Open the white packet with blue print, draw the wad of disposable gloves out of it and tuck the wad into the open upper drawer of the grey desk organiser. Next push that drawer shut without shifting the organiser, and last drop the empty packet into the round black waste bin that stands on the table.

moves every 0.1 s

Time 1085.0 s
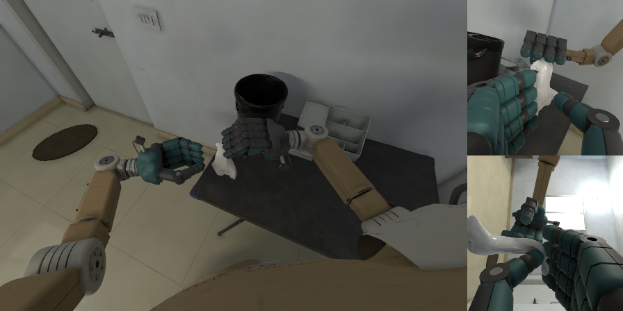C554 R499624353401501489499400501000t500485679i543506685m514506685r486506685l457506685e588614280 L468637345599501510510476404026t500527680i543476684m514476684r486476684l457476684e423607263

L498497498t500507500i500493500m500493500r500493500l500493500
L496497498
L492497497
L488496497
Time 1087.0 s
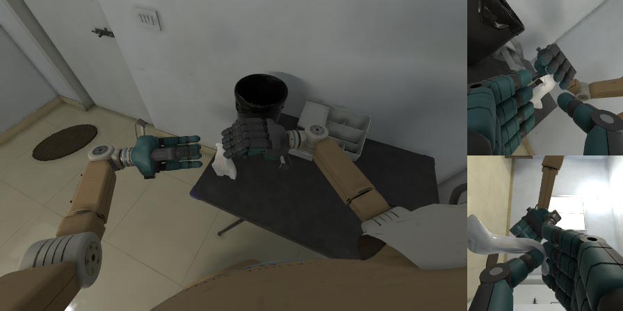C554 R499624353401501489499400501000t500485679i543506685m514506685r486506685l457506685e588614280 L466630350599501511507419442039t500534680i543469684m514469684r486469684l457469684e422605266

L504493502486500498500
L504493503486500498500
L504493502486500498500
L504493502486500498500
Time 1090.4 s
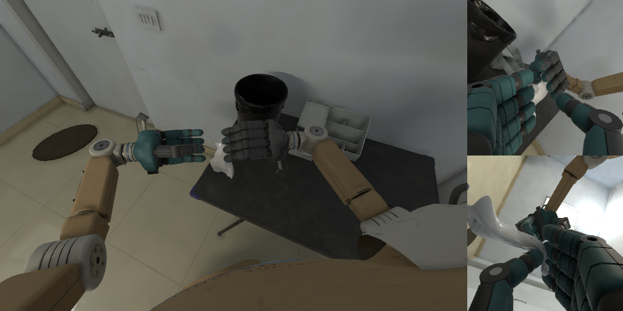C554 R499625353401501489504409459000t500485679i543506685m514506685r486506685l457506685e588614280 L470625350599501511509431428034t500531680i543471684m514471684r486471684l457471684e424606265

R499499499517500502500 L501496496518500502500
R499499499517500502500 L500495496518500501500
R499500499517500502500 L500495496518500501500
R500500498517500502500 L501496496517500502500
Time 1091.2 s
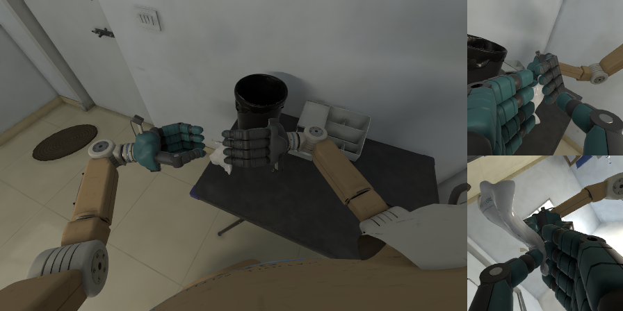C554 R499626353401501489508442419000t500486679i543506685m514506685r486506685l457506685e587614280 L470623349599501511510462408036t500532680i543470684m514470684r486470684l457470684e424607262

R499499498510500501500
hold
hold
hold
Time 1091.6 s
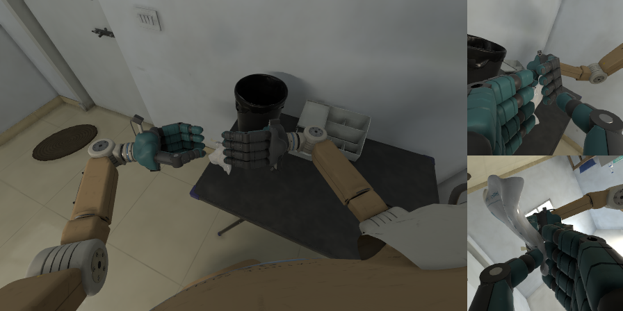C554 R499627353401501489509449414000t500486679i543506685m514506685r486506685l457506685e587614280 L470623349599501510510462408036t500532680i543470684m514470684r486470684l457470684e424607263

hold
hold
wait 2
L503502502
L507506505
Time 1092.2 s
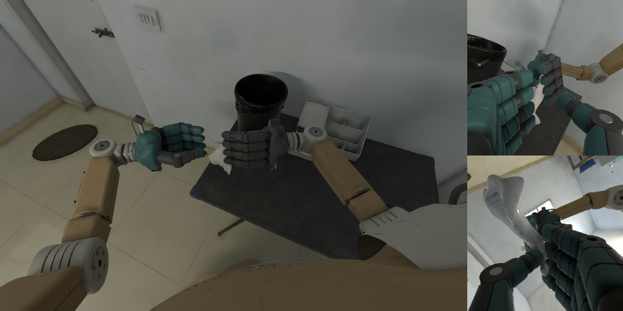C554 R499627353401501489509449414000t500486679i543506685m514506685r486506685l457506685e587614280 L471624350599501510510462408036t500532680i543470684m514470684r486470684l457470684e425607264

L508507506
L507506505
L506504503
L506502502
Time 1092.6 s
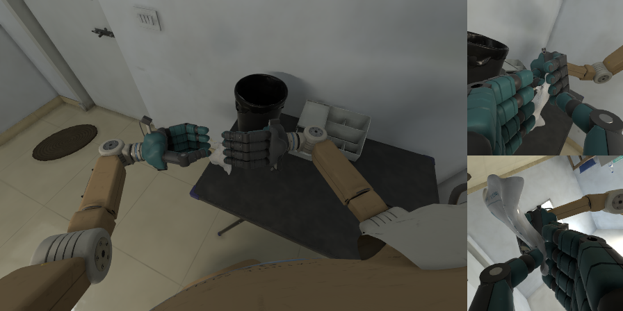C554 R499627353401501489509449414000t500486679i543506685m514506685r486506685l457506685e587614280 L474627353599500510509462408036t500532680i543470684m514470684r486470684l457470684e426604267

L507502502
L508501501
L508500500
L508499500
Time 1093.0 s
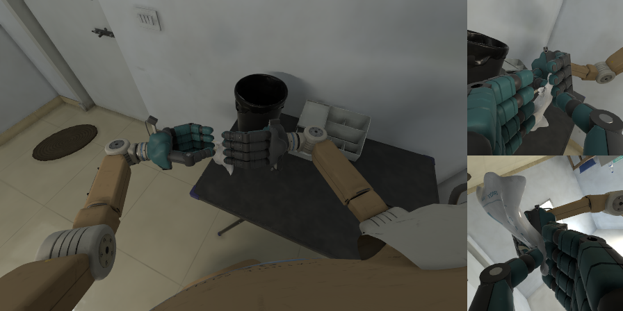C554 R499627353401501489509449414000t500486679i543506685m514506685r486506685l457506685e587614280 L478629354599501510510462408036t500532680i543470684m514470684r486470684l457470684e428604269

L508498499
L508497499
L507498499
L507498499
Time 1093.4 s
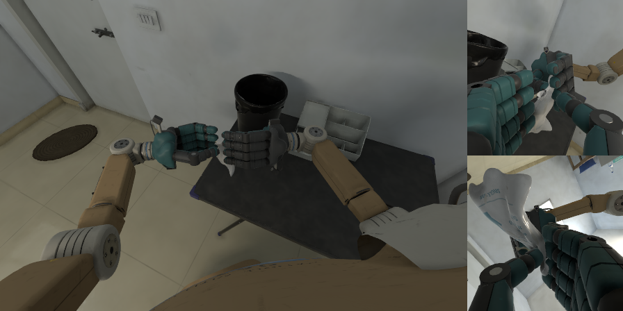C554 R499627353401501489509449414000t500486679i543506685m514506685r486506685l457506685e587614280 L481629354599501510510462408036t500532680i543470684m514470684r486470684l457470684e430604269

hold
hold
hold
Ll500501500
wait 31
L500498498t500497500i500504500m500504500r500504500l500504500
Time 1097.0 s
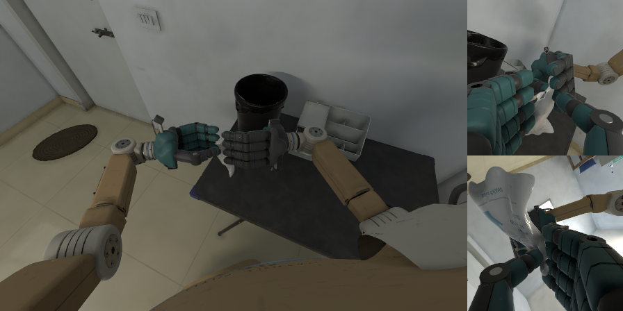C554 R499627353401501489509449414000t500486679i543506685m514506685r486506685l457505685e587614280 L482629354599501510510462408036t500532680i543470684m514470684r486470684l457470684e430604269

L501499499t500495500i500505500m500505500r500505500l500505500
Li500505500m500505500r500505500l500505500
L501498499t500495500i500505500m500505500r500505500l500505500
L501497499t500498500i500501500m500501500r500501500l500501500
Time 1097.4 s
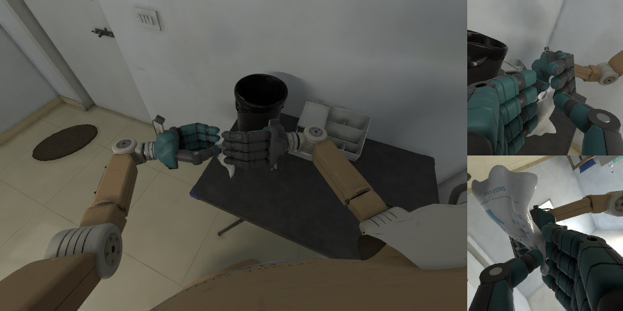C554 R499627353401501489509449414000t500486679i543506685m514506685r486506685l457505685e587614280 L482629355599501510510462408025t500528680i543476684m514476684r486476684l457476684e431604270

L501498499t500492498i500504499m500504499r500504499l500504499
L501498499t500496500i500505500m500505500r500505500l500505500
L501498499t500496500
L501498498t500497501i500504500m500504500r500504500l500504500
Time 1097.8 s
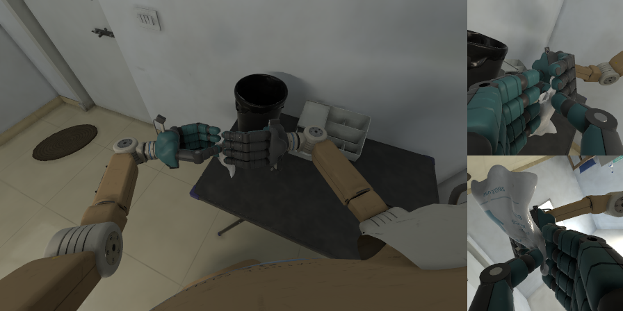C554 R499627353401501489509449414000t500486679i543506685m514506685r486506685l457505685e587614280 L483629355599501510510462408017t500523680i543481683m514481683r486481683l457481683e431603270

L501498498t500497501i500505500m500505500r500505500l500505500
L502498498t500496500i500505500m500505500r500505500l500505500
Lt500495500i500505500m500505500r500505500l500505500
L500497497t500495500i500505500m500505500r500505500l500505500
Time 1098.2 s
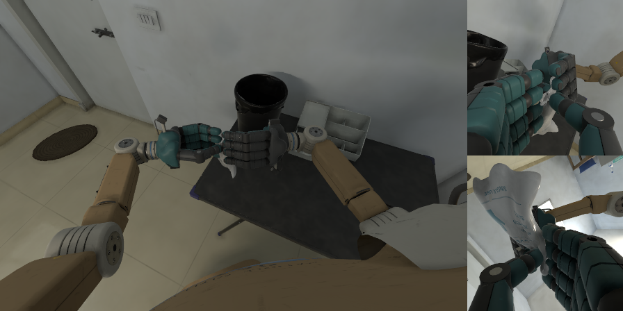C554 R499627352401501489509449414000t500486679i543506685m514506685r486506685l457505685e587614280 L484629355599501510510462408008t500520680i543486683m514486683r486486683l457486683e431603270

Lt500495500i500505500m500505500r500505500l500505500
Lt500495500i500505500m500505500r500505500l500505500
Lt500495500i500505500m500505500r500505500l500505500
Lt500495500i500505500m500505500r500505500l500505500
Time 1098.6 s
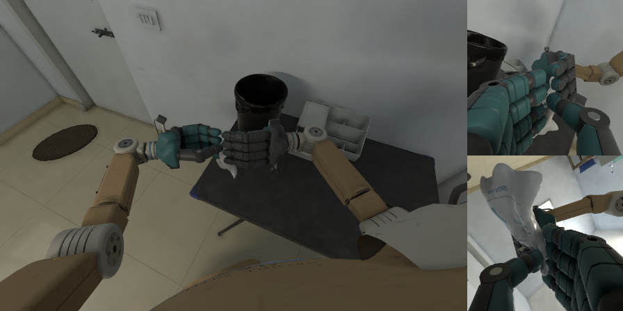C554 R499627353401501489509449414000t500486679i543506685m514506685r486506685l457505685e587614280 L483629355599501510510462408000t500515680i543491684m514491684r486491684l457491684e431604270

Lt500495500i500505500m500505500r500505500l500505500
Lt500495500i500504500m500504500r500505500l500504500
Lt500494498i500503499m500503499r500503499l500503499
Lt500483492i500508496m500508496r500508496l500508496
Lt500474486i500512494m500512494r500513494l500512494
Lt500471485i500514494m500514494r500514494l500514494
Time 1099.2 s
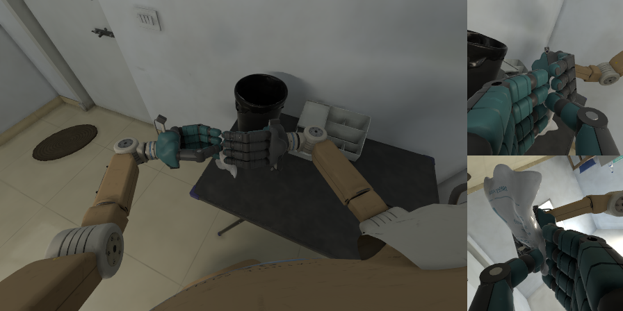C554 R499627353401501489509449414000t500486679i543506685m514506685r486506685l457505685e587614280 L483629355599501510510462408000t500513681i543494684m514494684r486494684l457494684e431604270

Lt500472485i500513494m500513494l500513494
hold
hold
hold
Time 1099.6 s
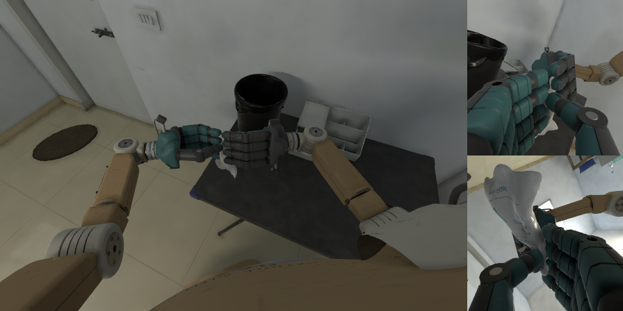C554 R499627353401501489509449414000t500486679i543506685m514506685r486506685l457505685e587614280 L483629355599501510510462408000t500513681i543494684m514494684r486494684l457494684e431603270

hold
hold
hold
hold
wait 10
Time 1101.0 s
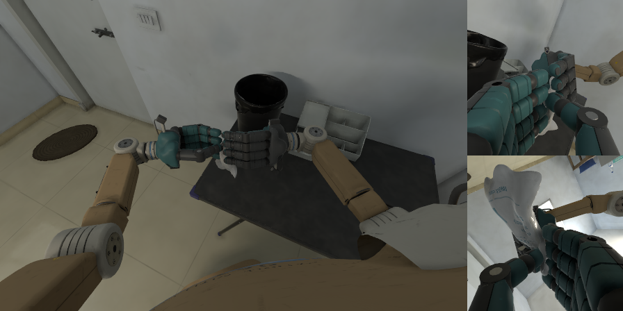C554 R499627353401501489509449414000t500486679i543506685m514506685r486506685l457505685e587614280 L483629355599501510510462408000t500513681i543494684m514494684r486494684l457494684e431603270

hold
L497497497
L494497496
L492498495
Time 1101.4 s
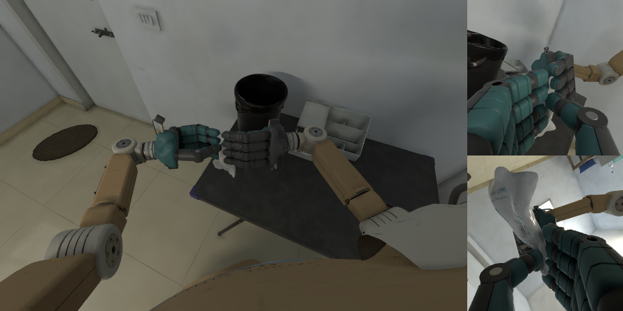C554 R499627353401501489509449414000t500486679i543506685m514506685r486506685l457505685e587614280 L482629355599501510510462408000t500513681i543494684m514494684r486494684l457494684e431604269

L492498495
L492498495
L493498495
L495498496
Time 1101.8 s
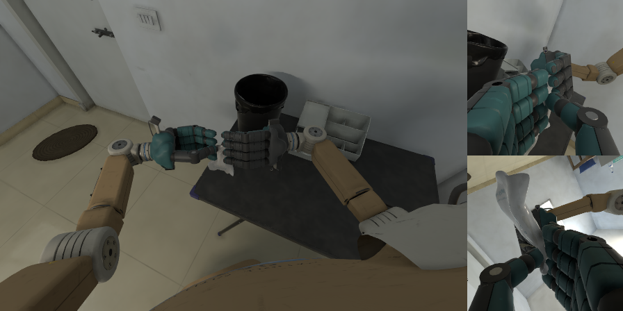C554 R499627353401501489509449414000t500486679i543506685m514506685r486506685l457505685e587614280 L479628353599501510510462408000t500513681i543494684m514494684r486494684l457495684e429604268

L497498497
hold
hold
hold
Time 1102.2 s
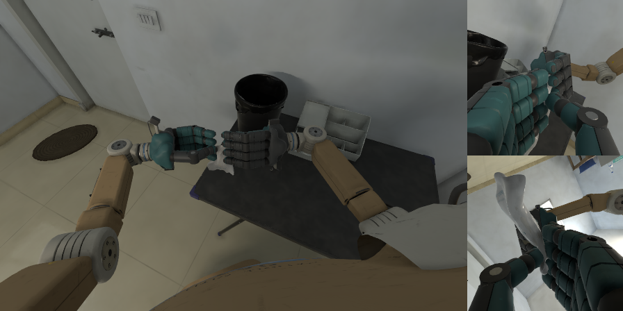C554 R499627353401501489509449414000t500486679i543506685m514506685r486506685l457505685e587614280 L479628353599501510510462408000t500513681i543495684m514495684r486494684l457495684e429604268

L496498497
L494498496
L493498496
L493498496
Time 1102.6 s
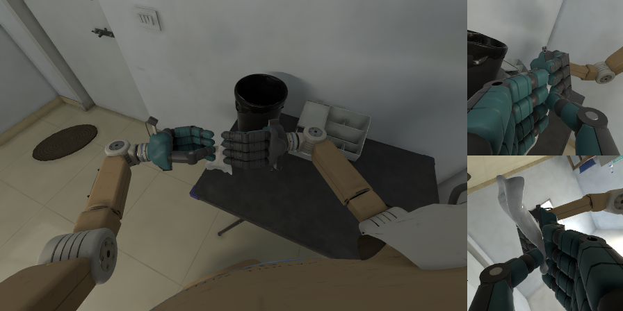C554 R499627352401501489509449414000t500486679i543506685m514506685r486506685l457505685e586614280 L478628353599501510510462408000t500513681i543495684m514495684r486494684l457495684e428605268

L493498496
R501498499 L493498496
hold
L496498497
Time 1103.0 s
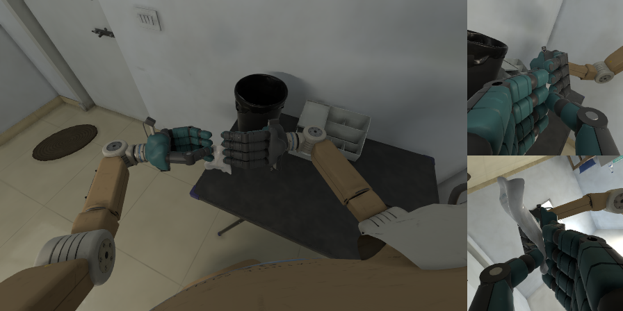C554 R499627353401501489509449414000t500486679i543506685m514506685r486506685l457506685e586614280 L476628352599501510510462408000t500513681i543495684m514495684r486494684l457495684e427605267

hold
hold
hold
L495498497
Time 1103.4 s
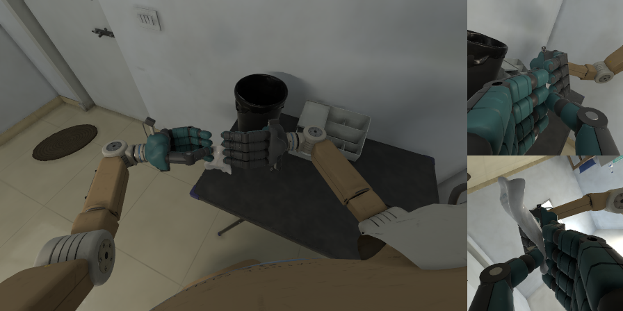C554 R499627353401501489509449414000t500486679i543506685m514506685r486506685l457506685e586614280 L476628352599501510510462408000t500513681i543495684m514495684r486494684l457495684e427605267

L493498496
L491498496
L491498496
L490498495
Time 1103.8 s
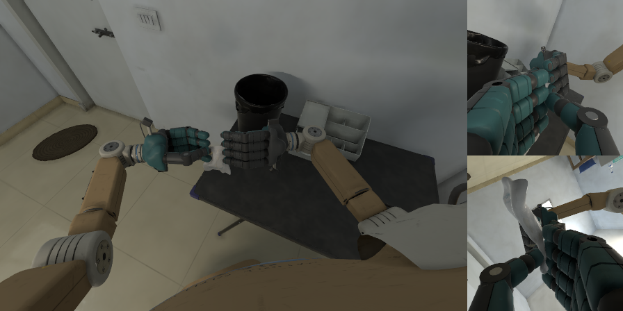C554 R498627353401501489509449414000t500486679i543506685m514506685r486506685l457506685e586614280 L474628351599501510510462408000t500513681i543495684m514495684r486495684l457495684e426605266

L491499495
L493499496
hold
hold
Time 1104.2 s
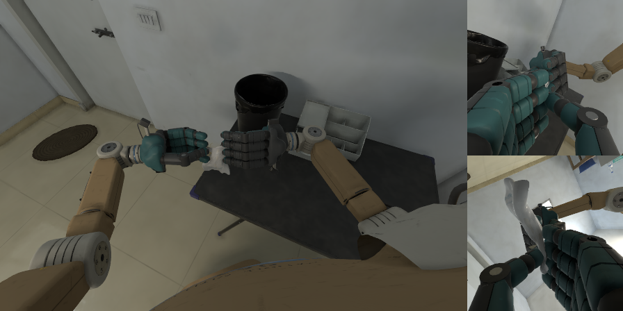C554 R498627353401501489509449414000t500486679i543506685m514506685r486506685l457506685e586614280 L473628351599501510510462408000t500513681i543495684m514495684r486495684l457495684e426605266

hold
hold
L494498497
L492498496
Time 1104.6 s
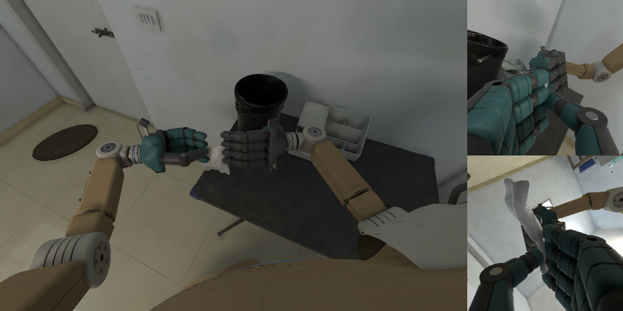C554 R498627353401501489509449414000t500486679i543506685m514506685r486506685l457506685e586614280 L472628351599501510510462408000t500513681i543495684m514495684r486495684l457495684e425605266

L491498496
L490498495
L490498495
L490499495
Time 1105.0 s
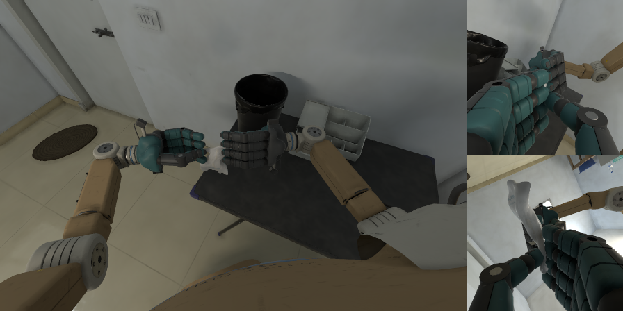C554 R498626352401500489509449414000t500486679i543506685m514506685r486506685l457506685e586614280 L471628350599501510510462408000t500513681i543495684m514495684r486495684l457495684e424606265

L491499496
hold
hold
hold
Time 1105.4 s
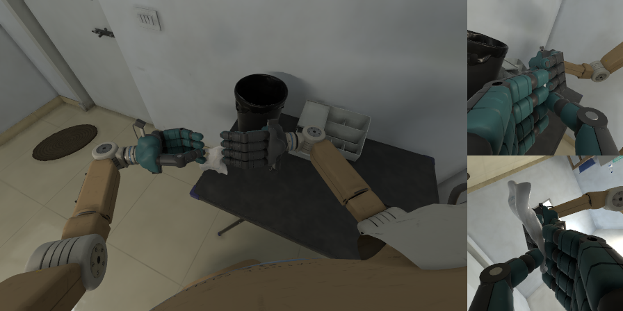C554 R498626352401500489509449414000t500486679i543506685m514506685r486506685l457506685e586614280 L470628350599501510510462408000t500513681i543495684m514495684r486495684l457495684e424606265

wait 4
L492499496
L490499496
L488499495
L488499495
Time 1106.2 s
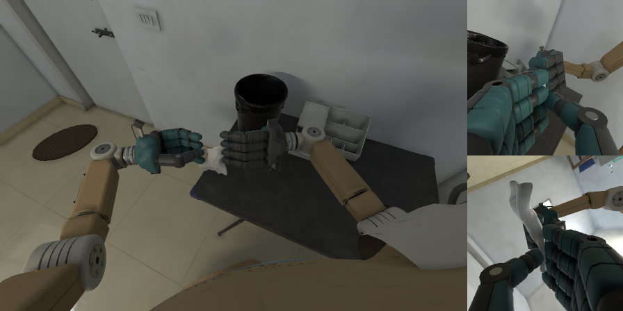C554 R498626352401500489510449414000t500486679i543506685m514506685r486506685l457506685e586614280 L469628349599501510510463408000t500513681i543495684m514495684r486495684l457495684e423606265

L487499495
L488498495
L489499495
hold
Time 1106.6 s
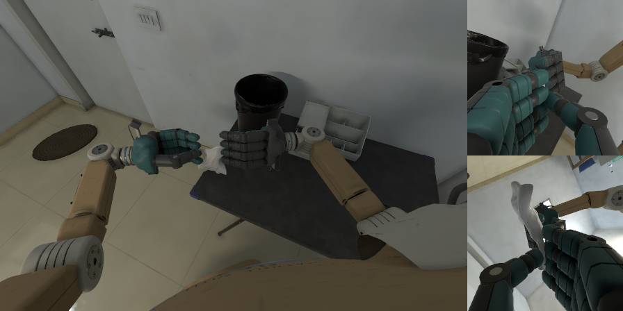C554 R497626352401500489510449414000t500486679i543506685m514506685r486506685l457506685e586615280 L467627349599500510510462408000t500513681i543495684m514495684r486495684l457495684e422606264

hold
hold
hold
L490499496
L487498495
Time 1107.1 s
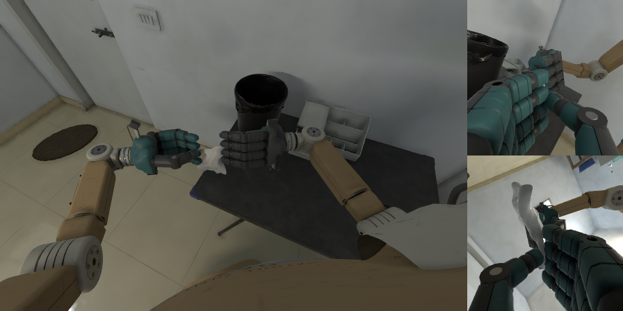C554 R497626352401500489510449414000t500486679i543506685m514506685r486506685l457506685e586615280 L466627348599500510510462408000t500513681i543495684m514495684r486494684l457495684e422606264

L485498494
L485499494
Lr500511495
R500498499501500500500 L499497498
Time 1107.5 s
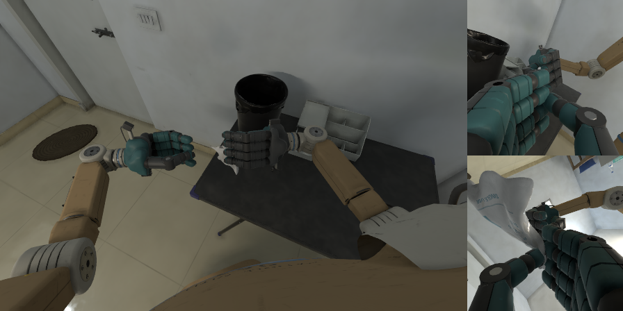C554 R499627353401501489509449414000t500486679i543506685m514506685r486506685l457505685e587614280 L462628347599501510510462408000t500510679i543496683m514496683r486496683l457496683e419606263

R499498499
Lt500497499i500499500m500499500r500499500l500499500
hold
R499498498 Lt500495498i500500499m500500499r500500499l500500499
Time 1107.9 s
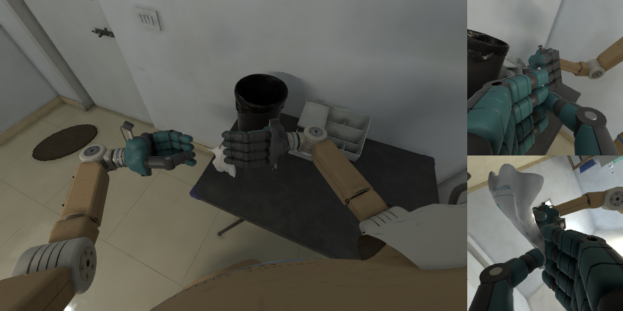C554 R499627353401501489509450414000t500486679i543506685m514506685r486506685l457505685e587614280 L462627347599501510510462408000t500510680i543494684m514494684r486494684l457494684e419606263

Lt500493497
hold
Li500502499m500502499r500502499l500502499
Lt500497498i500501499m500501499r500501499l500501499
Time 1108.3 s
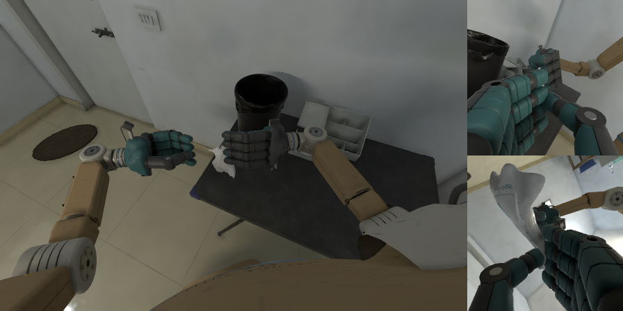C554 R499627353401501489509450414000t500486679i543506685m514506685r486506685l457505685e587614280 L462627347599501510510462408000t500510679i543494683m514494683r486494683l457494683e419606263

Lt500501500i500499500m500499500r500499500l500499500
Li500500499l500500499
Li500501500l500501500
Lt500499500
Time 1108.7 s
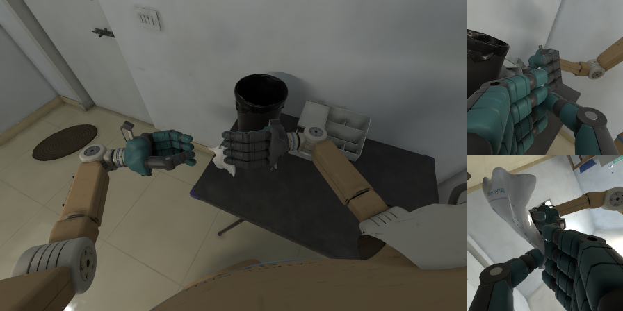C554 R499627353401501489509450414000t500486679i543506685m514506685r486506685l457505685e587614280 L462627347599501510510462408000t500511679i543493683m514493683r486493683l457493683e419606263

Li500501500l500501500
hold
hold
hold
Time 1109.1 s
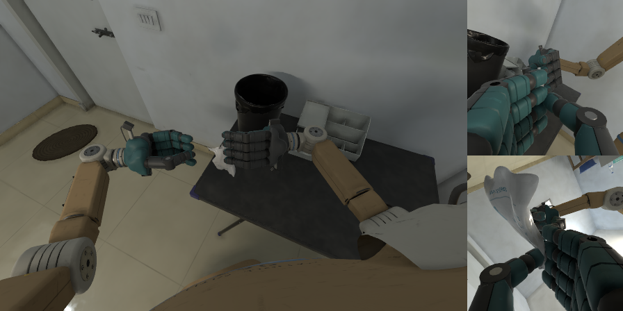C554 R499627353401501489509450414000t500486679i543506685m514506685r486506685l457505685e587614280 L462627347599501510510462408000t500510680i543493683m514493683r486493683l457493683e419606263

hold
hold
L501498498t500501500i500499500m500499500r500499500l500499500
L502497498t500509501i500491501m500490501r500490501l500491501
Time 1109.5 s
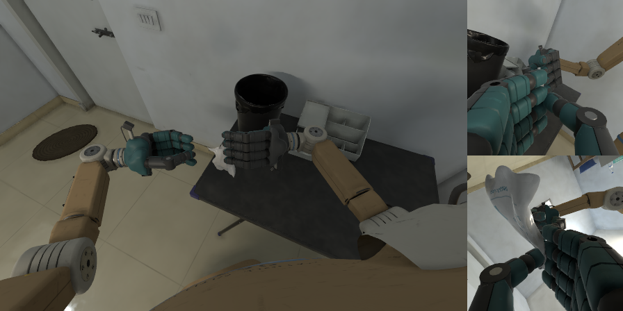C554 R499627353401501489509450414000t500486679i543506685m514506685r486506685l457505685e587614280 L463627347599501510510462408000t500511680i543492683m514492683r486492683l457492683e420606263

L502497499t500520501i500481501m500482501r500482501l500481501
L502496499t500525501i500476500m500477500r500477500l500476500
L502496498m500481499r500481499
L502496498i500489499m500489499r500489499l500489499
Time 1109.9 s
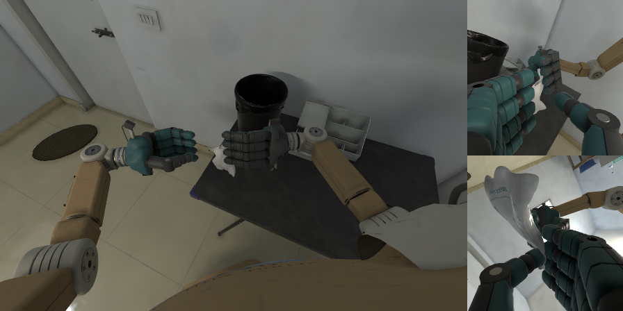C554 R499627353401501489509450414000t500486679i543506685m514506685r486506685l457505685e587614280 L464627347599501510510462408036t500531681i543470684m514470684r486470684l457470684e420606263

L502497498
L502497499
L502497499
L502496498
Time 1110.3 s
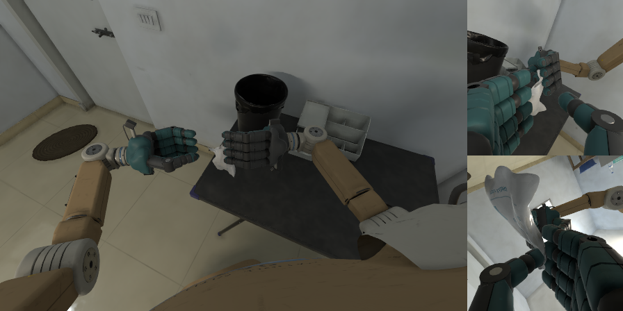C554 R499627353401501489509450414000t500486679i543506685m514506685r486506685l457505685e587614280 L464626347599501510510462408044t500536681i543467683m514467683r486467683l457467683e421606263

L502496498
L502497498
L502497498
hold
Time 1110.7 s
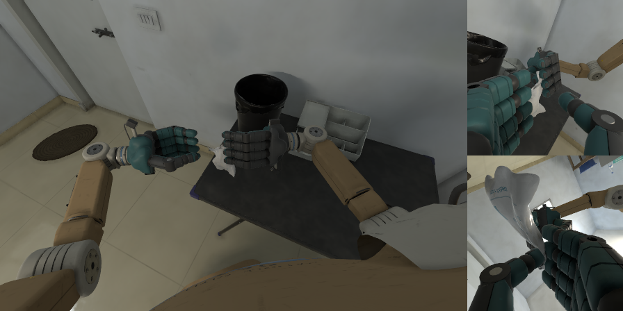C554 R499627353401501489509450414000t500486679i543506685m514506685r486506685l457506685e587614280 L466625347599501510510462408044t500537681i543467683m514467683r486467683l457467683e421607262

L501497499
L502497499
hold
hold
